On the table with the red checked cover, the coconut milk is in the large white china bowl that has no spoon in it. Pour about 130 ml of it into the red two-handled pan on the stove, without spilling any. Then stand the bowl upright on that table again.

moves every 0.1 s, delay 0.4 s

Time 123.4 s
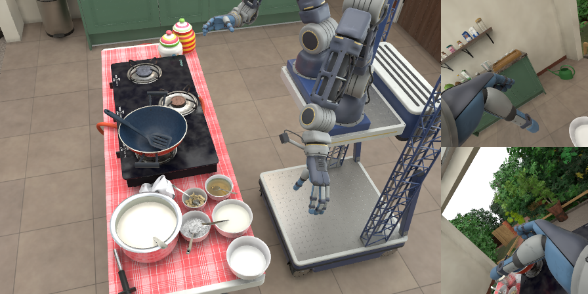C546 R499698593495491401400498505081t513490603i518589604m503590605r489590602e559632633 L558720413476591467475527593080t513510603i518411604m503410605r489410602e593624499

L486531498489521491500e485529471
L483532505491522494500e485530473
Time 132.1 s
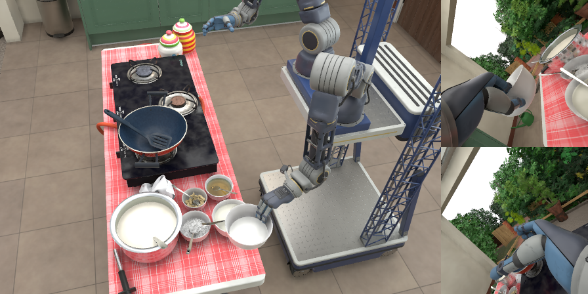C546 R499698593495491401400498505081t513490603i518589604m503590605r489590602e559632633 L532760433458586473573550547000t513468604i518458605m503459604r489459602e573654469

L473477544500509501500m501503498r502505497
L472479544500510501500
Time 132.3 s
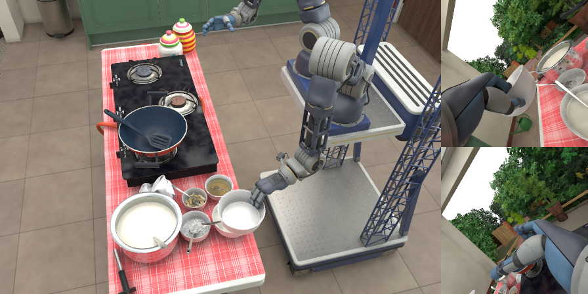C546 R499698593495491401400498505081t513490603i518589604m503590605r489590602e559632633 L527754441457587475576550543000t513468604i518458605m503459604r489459602e572647476

L472482545499510501500
L472485546499510501500t502467481r500504498
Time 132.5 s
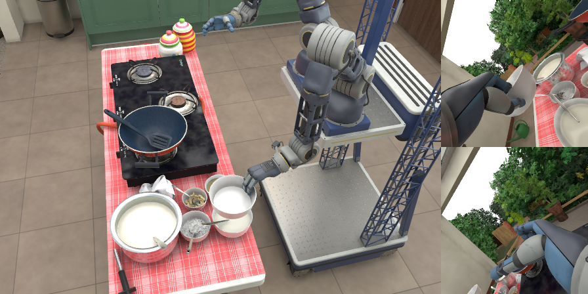C546 R499698593495491401400498505081t513490603i518589604m503590605r489590602e559632633 L521749451455587478578550538000t513468604i518458605m503459604r489459602e572642482

L473487547500509501500
L474489548500509501500
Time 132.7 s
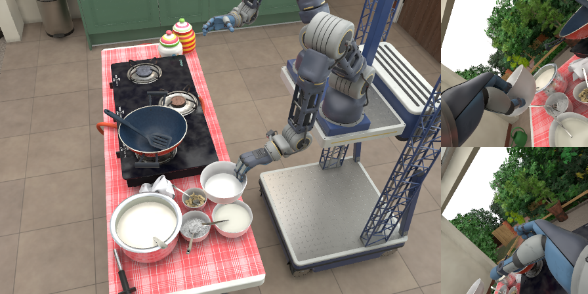C546 R499698593495491401400498505081t513490603i518589604m503590605r489590602e559632633 L515745460454587481581550532000t513468604i518458605m503459604r490459602e571638488

L475492549500510501500
L475494549500510501500
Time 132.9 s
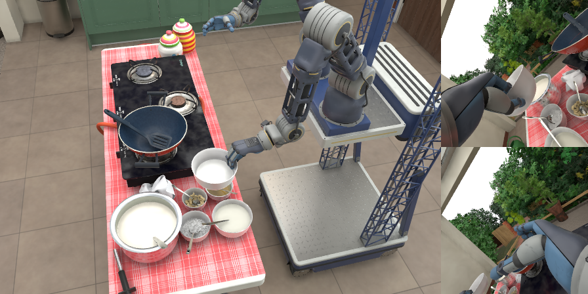C546 R499698593495491401400498505081t513490603i518589604m503590605r489590602e559632633 L508741470453587485583550526000t514468604i518458605m504458604r491459602e570636494

L474496549499510501500
L474498549499510501500
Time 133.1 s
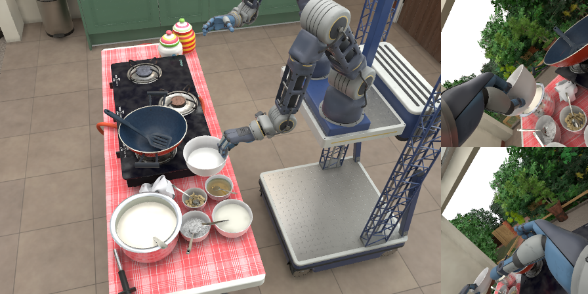C546 R499698593495491401400498505081t513490603i518589604m503590605r489590602e559632633 L502739480452587488584550521000t513468604i518458605m504458604r490459602e569634499

L474498548500509500500
L475497541500508496500
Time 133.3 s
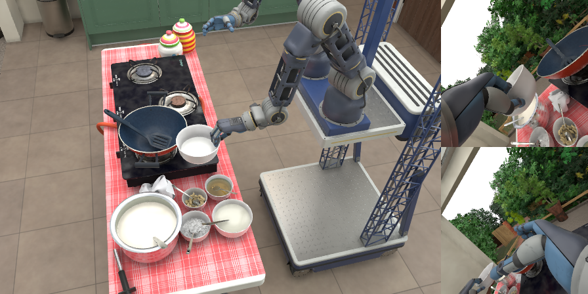C546 R499698593495491401400498505081t513490603i518589604m503590605r489590602e559632633 L496737490451587492586550515000t513468604i518458605m504458604r489459602e567633503

L477496533500506492500
L481496522499504489500
